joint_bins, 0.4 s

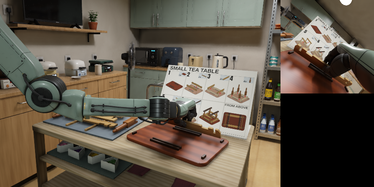R joints 62 32 57 69 -48 -77, 583 -562 62, 57 -16 -81, 78 -22 59, 3, tips 21 47 147, 31 69 150, 8 69 149, -13 52 67. Torso joints 655. Base. Camera -320 -729 381, 90 37 -22, 38 -92 2

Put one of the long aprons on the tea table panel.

128 128 128 121 128 134 0 128 128 128 128 128 128 128 128 128 128 128 128 128 128 128 128
